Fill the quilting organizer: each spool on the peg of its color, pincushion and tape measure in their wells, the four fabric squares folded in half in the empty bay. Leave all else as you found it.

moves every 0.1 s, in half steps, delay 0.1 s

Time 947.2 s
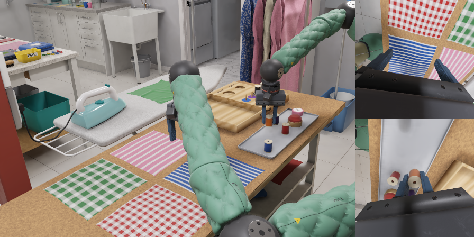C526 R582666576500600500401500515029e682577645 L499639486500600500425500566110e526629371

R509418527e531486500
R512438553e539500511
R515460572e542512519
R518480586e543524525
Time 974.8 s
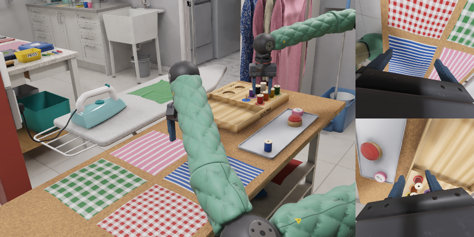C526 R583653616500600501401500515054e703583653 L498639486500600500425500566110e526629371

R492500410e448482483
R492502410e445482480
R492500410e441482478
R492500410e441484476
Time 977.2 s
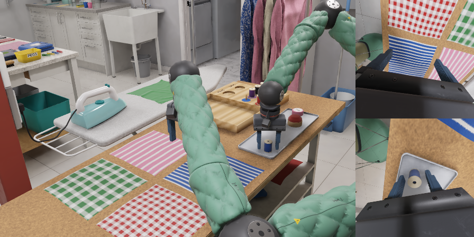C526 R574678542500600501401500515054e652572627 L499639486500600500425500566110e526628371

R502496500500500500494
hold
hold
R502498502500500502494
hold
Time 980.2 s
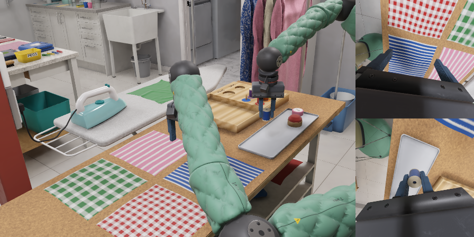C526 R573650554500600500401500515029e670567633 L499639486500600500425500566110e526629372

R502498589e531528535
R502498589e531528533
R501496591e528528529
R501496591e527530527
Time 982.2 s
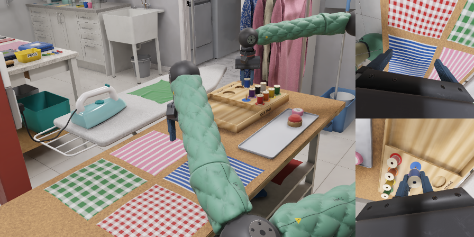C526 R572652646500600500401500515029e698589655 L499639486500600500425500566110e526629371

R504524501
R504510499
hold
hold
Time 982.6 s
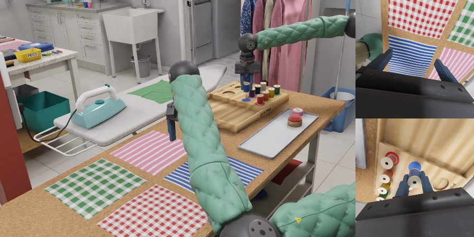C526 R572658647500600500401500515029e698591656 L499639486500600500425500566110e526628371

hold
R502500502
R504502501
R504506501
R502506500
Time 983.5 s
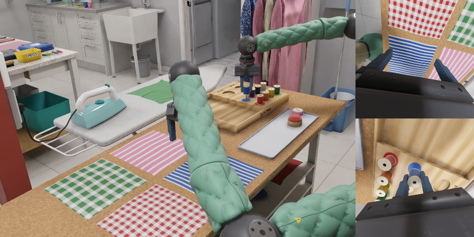C526 R572661647500600500401500515029e698592657 L499639486500600500425500566110e526628371

R504508501
R502508500
R502508500
R502508500
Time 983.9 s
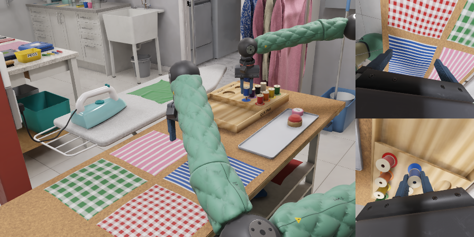C526 R572663647500600500401500515029e698593657 L499639486500600500425500566110e526628371

R504508499
R504508499
R502510502
R502510502
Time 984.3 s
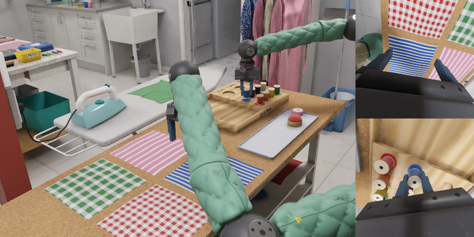C526 R572665647500600500401500515029e698594658 L499639486500600500425500566110e526628371

R502508500
R504508499
R502506500
R502506502
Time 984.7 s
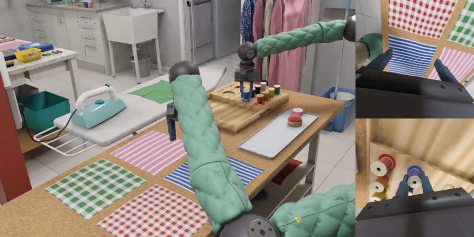C526 R572668647500600500401500515029e697595658 L499639486500600500425500566110e526628371

R502502500
hold
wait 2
R504500501500500500525
hold
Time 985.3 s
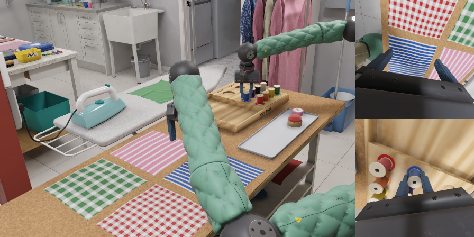C526 R572668647500600501401500515029e697596658 L499639486500600500425500566110e526628371

hold
R502498500
hold
hold
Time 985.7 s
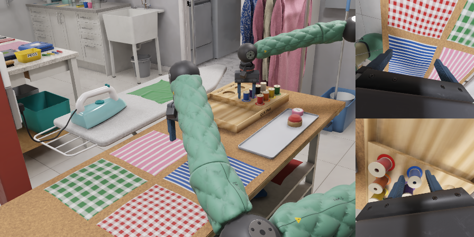C526 R572669647500600500401500515054e697596658 L499639486500600500425500566110e526628371

hold
hold
R502490502e489496496
R502478502
R504462499
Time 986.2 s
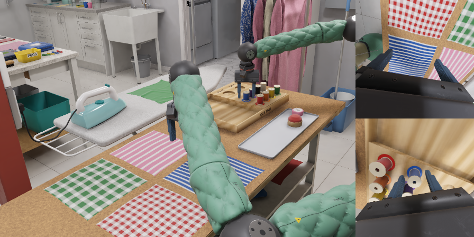C526 R572668648500600500401500515054e697595658 L499639486500600500425500566110e526629371

R506450497
R509436492
R517430481e504476491
R535450459e519478492
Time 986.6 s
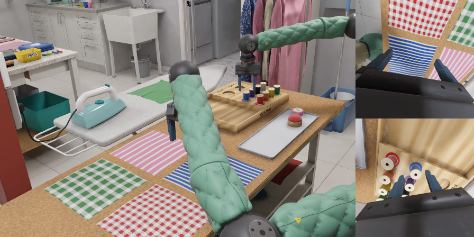C526 R573657646500600501401500515054e699592657 L499639486500600500425500566110e526629371

R554474439500500500530e530486497
R562494430e535496502
R562498428e531496502
R562502428e529498503
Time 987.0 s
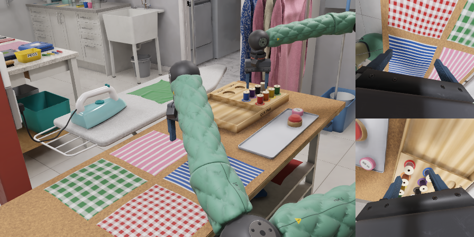C526 R583652634500600501401500515081e706588656 L499639486500600500425500566110e526629371

R560504426e527498501
R562502426e526498499
R562502426e524498500
R563500425e524498500
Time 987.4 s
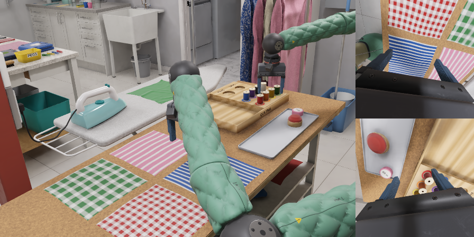C526 R595654619500600501401500515084e714587656 L499639486500600500425500566110e526629371

R562502428e520498500
R562504428e518496499
R560508428e516496499
R553528437e507504503
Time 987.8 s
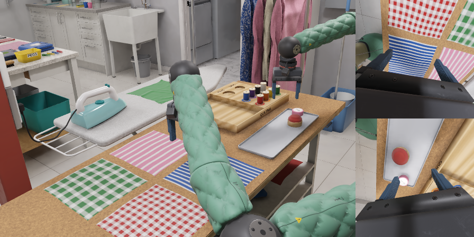C526 R607654604500600501401500515084e721585655 L499639486500600500425500566110e526629371

R544550449498500500500e497514507
R529570468e486522511
R514576485e476528513
R506570497e474528513
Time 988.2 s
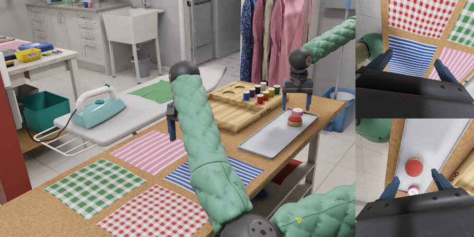C526 R614664595500600501401500515084e723587656 L499639486500600500425500566110e526629371

R504558499e476524511
R502538500
R502524500
R504512499
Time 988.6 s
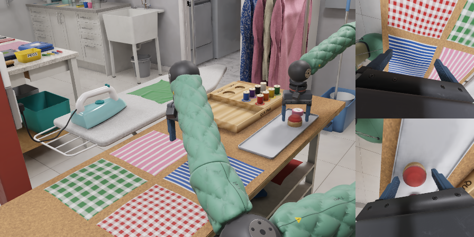C526 R614677595500600500401500515084e720591658 L499639486500600500425500566110e526628371

hold
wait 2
R502498502500500500494
hold
hold
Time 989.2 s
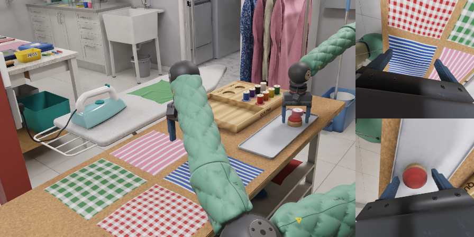C526 R614678595500600500401500515084e719592658 L499639486500600500425500566110e526629371

hold
R502496500500500500494
hold
R502498500500500500494
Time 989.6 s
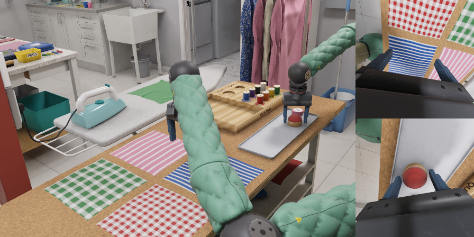C526 R614678595500600500401500515072e719592658 L499639486500600500425500566110e526629371

hold
R502498500500500502494
hold
R504498501500500500494
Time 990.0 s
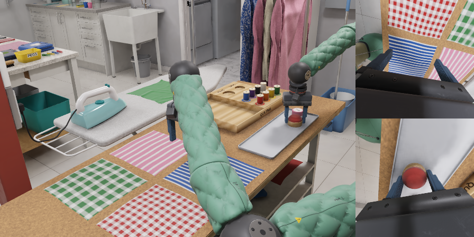C526 R614678595500600500401500515060e719592658 L499639486500600500425500566110e526629371

hold
R502498500
R502498500
R502498500500500500494
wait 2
R502490502
R502478500
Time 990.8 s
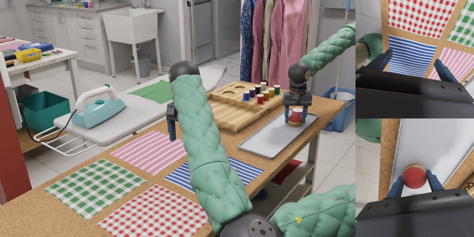C526 R614678595500600500401500515058e719592658 L499639486500600500425500566110e526629371

R502462500
R504448499e504482491
R502430502e510474488
R501416504e510472486
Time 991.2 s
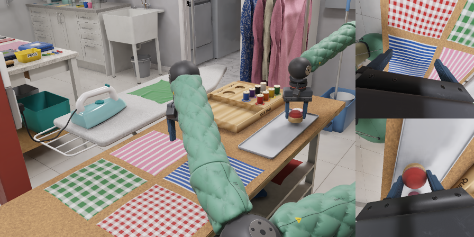C526 R614672595500600500401500515058e721590657 L499639486500600500425500566110e526629371

R491412516e506476489
R479418530e496482491
R462442550e485492497
R451468566e476498500
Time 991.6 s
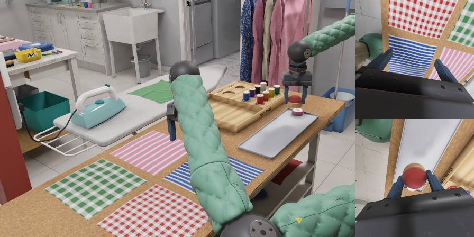C526 R612655598500600500401500515058e724585655 L499639486500600500425500566110e526629371

R447488577e468506504
R445494577e465510507
R444496580e459514508
R443498578e456512506
